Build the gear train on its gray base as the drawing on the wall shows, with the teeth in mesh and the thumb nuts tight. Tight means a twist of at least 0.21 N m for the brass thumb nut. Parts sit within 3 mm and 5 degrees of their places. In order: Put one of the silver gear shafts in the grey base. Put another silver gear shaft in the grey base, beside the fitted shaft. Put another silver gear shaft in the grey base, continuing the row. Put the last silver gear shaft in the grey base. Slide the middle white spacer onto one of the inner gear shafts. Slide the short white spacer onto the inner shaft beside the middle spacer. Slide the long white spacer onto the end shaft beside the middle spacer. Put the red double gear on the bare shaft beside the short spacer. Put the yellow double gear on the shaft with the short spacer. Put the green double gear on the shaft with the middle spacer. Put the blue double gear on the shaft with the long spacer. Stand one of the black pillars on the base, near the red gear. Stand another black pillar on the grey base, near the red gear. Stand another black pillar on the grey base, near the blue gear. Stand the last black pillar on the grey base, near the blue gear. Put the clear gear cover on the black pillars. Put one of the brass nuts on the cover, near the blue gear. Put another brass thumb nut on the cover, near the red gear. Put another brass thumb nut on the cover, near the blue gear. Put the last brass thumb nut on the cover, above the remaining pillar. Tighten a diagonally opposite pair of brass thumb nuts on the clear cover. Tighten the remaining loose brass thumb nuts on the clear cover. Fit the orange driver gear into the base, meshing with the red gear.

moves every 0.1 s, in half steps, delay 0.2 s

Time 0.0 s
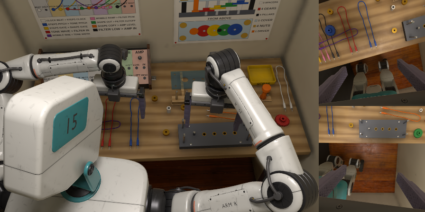C555 R527706372500600500599500489128e554655303 L458727397500600500599500489128e384668389

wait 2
R501500499500502500500
R507500496501504501500
R510500493503506503500
R514502491503508506500
R517504488503510506500e512516476
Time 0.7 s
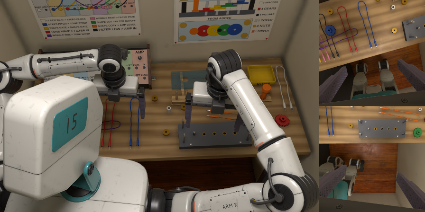C555 R528706371499600501599501486128e555656302 L458727397500600500599500489128e384668389

R519504485503512508500e510518471
R519506482505512510500e515526470
R519510482505514510500e520534470
R519512482503514511500e522538471
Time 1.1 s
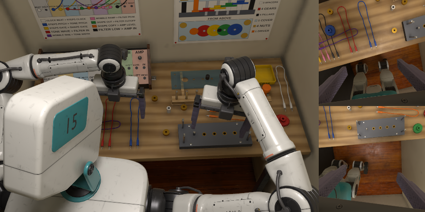C555 R532707368493600505597508478128e558661295 L458727397500600500599500489128e384668389

R516514482503514514500e522542471
R514518483503514514500e523548472
R509522484502512516500e525552477
R504526487502510518500
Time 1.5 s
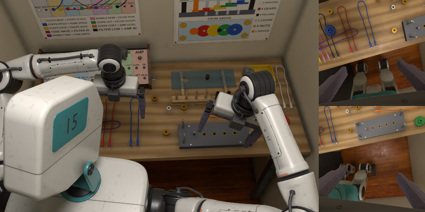C555 R536711364483598509593519468128e564671289 L458727397500600500599500489128e384668389

R498526490502508518500
R493528493501506517500e525562494
R484528496501502517500e527566506
R479528499499500516500e525562515
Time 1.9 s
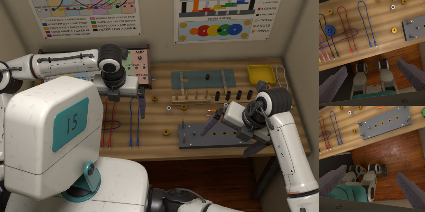C555 R536717361469594513586533462128e569685286 L458726397500600500599500489128e384668389

R473528502498498514500e523562522
R466526507499494513500e522560532
R462522508498492511500e520552540
R456518508497490509500e517544549
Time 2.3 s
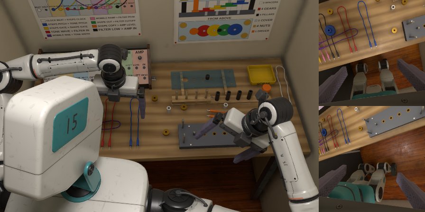C555 R530723362458590512583543464128e574699290 L458727397500600500599500489128e384668389

R454516509497486506500e515534555
R455514507497486500500e512524555
R456512506497486497500
R458510504497486494500e503512561
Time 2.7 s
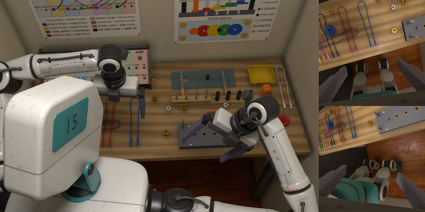C555 R520727364454589506584546471128e578706302 L458727397500600500599500489128e384668389

R459508503497486492500e500498558 Le500498500
R463506501500486489500e496486551
R465504500501486484500e495480558
R470504500499488483500e493472551
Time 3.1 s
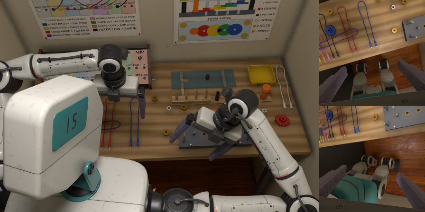C555 R511729364459591500589540479128e578707315 L458727397500600500599500489128e384668389

R477506498499490483500e491468541
R484504499501492482500e490466537
R490504499502494480500e487464534
R494504497502496480500e488464524
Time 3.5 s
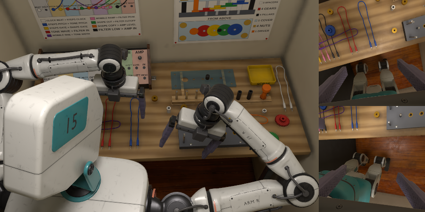C555 R506730364473596497596526486128e576700325 L458727397500600500599500489128e384668389

R496502496502498483500
R500502497502498483500e488466516
R501502499502498483500
R501500499502500486500e489470509
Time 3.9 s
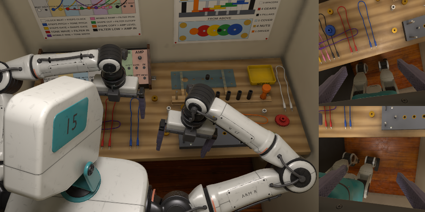C555 R505730364488599498599512489128e573692331 L458726397500600500599500489128e384668389

R503500500502500489500
R504500498503500491500e493482502
R504500498501500493500
R503500500501500496500
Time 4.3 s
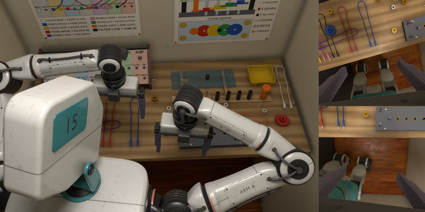C555 R506730363498600500599502489128e571687332 L458727397500600500599500489128e384668389

R501500501500500497500
hold
hold
R489494512e492484509
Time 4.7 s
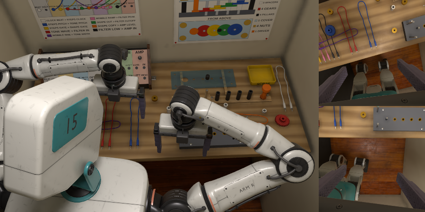C555 R506730364500600500599500489128e571685333 L458727397500600500599500489128e384668389

R480488525
R478488526
R484492520
R490496510
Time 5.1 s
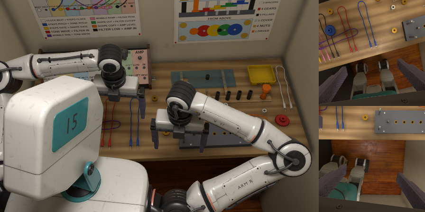C555 R503728368500600500599500489128e568682337 L458727397500600500599500489128e384668389

hold
hold
hold
B500500498
B500500493
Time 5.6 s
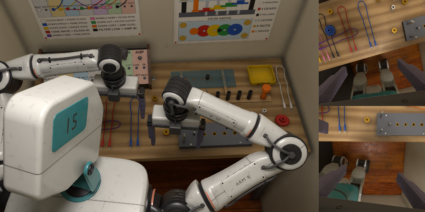C555 R502728369500600500599500489128e567681338 L458727397500600500599500489128e384668389

B500500484
B500500476
R503500500 B500500468
B500500461
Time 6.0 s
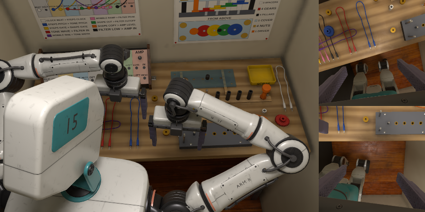C555 R504728367500600500599500486128e568681333 L461727396500600500599500486128e388668392

L501500499 B500500453
B500500447
B500500441
B500500436
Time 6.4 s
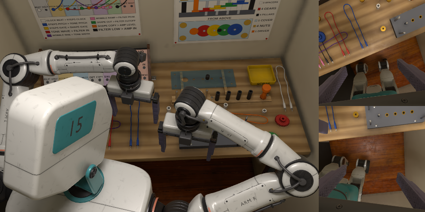C555 R511728358500600500596500473128e571681314 L473727392500600500596500473128e400668398

B500500431
L503500500 B500500427
R500500497 B500500424
L500500500 B500500422
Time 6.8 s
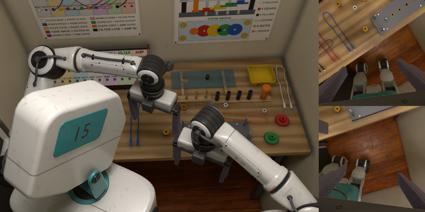C555 R521728342500600500589500454128e570681286 L490727384500600500589500454128e421668404

B500500421
B500500421
B500500421
B500500421
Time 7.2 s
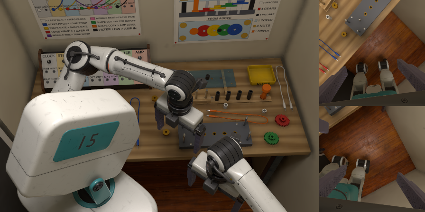C555 R527728321500600500575500434128e561681254 L508727369500600500575500434128e446668406

B500500423
B500500426
B500500430
B500500434
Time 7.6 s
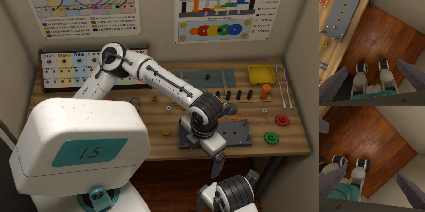C555 R528728299500600500556500417128e545681226 L521727350500600500556500417128e470668401

B500500440
B500500445
R501500501 B500500451
B500500458
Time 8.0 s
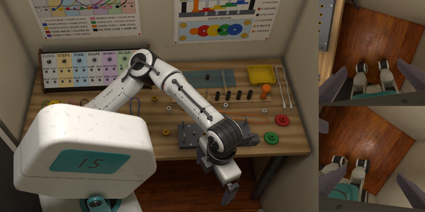C555 R525728282500600500539500408128e528681208 L528727333500600500539500408128e488668394

L499500501 B500500466
B500500474
R500500503 B500500482
B500500489
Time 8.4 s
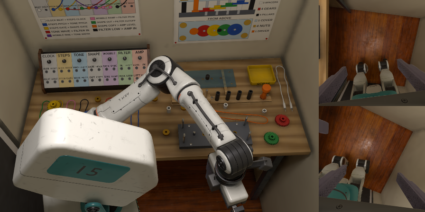C555 R522728271500600500527500404128e517681199 L531727322500600500527500404128e497668388

L500500503 B502500496
B510500500
B523500501
B537500501
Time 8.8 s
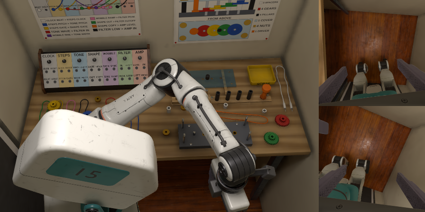C555 R521728269500600500525500403128e517681198 L532726320500600500525500403128e500668387

B548500500
B555500500
B559500500
B560500500
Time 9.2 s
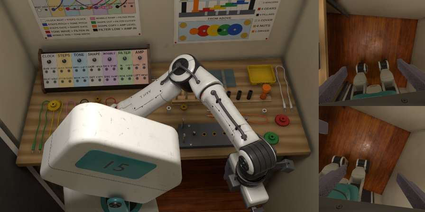C555 R538728274500600500525500403128e536681203 L549726325500600500525500403128e519668393

B557500500
B550500501
R497498500 B541500501
B530500500
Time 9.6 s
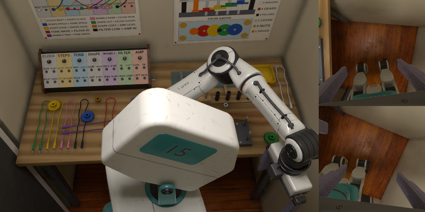C555 R564728281500600500525500403128e561681209 L575727331500600500525500403128e544668399

B517500500
B505500501
B499500507
B497500516
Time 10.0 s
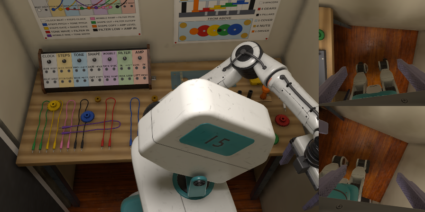C555 R576728284499600500525500403128e570681212 L586727335500600500525500403128e552668401

B496500526
B495500535
B495500543
R499500501 B494500551
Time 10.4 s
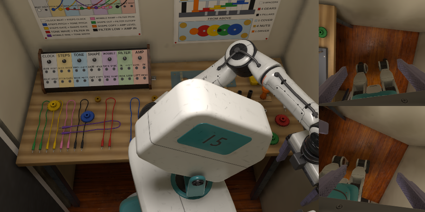C555 R576728288500600500531500405128e576681217 L583727339500600500531500405128e544668405

B492499558
B491499563
L499500501 B491499568
L499500501 B490500573
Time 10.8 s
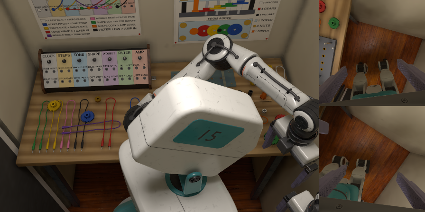C555 R577728301500600500546500411128e589681232 L575727353500600500546500411128e525668411

R501500501 B489500576
B489499578
B489499578
B489499578
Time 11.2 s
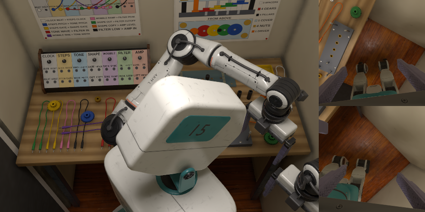C555 R574728319500600500565500424128e603681256 L561727370500600500565500424128e498668415

B489499576
B490499573
B491499570
B491500565
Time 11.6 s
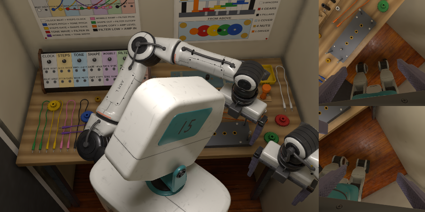C555 R567728337500600499582500442128e610681281 L542727382500600500581500442128e471668411

B492500559
B493500552
B494499545
L503500500 B495500536
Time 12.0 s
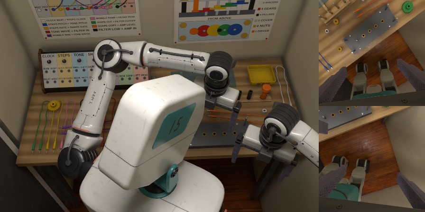C555 R559728350500600500591500459128e612681303 L525727390500600500591500459128e451668405

B496500528
B497500519
R501500499 B498500509
L501500499
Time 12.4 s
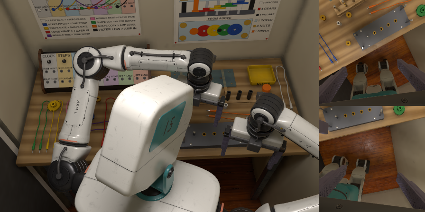C555 R553728356500600500595500469128e611681313 L516726392500600500595500469128e441668400

hold
hold
hold
L496510516
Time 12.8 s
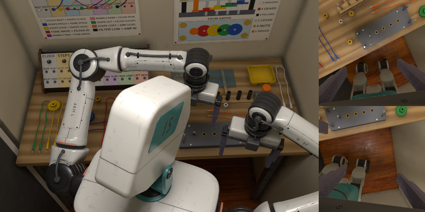C555 R553728356500600500595500470128e611681313 L515726392500600500595500470128e441668399

L494524536500500500460
L491540560500500500460
L488552580500500500460
L487556587
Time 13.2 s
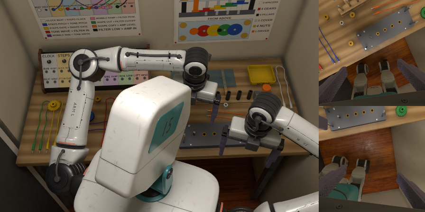C555 R553728356500600500595500470128e611681313 L515730397500600500595500469128e440672402

L487558587501500499460e488534519
L487558587501500499460
L486556585501500499460
L487556587501500501460
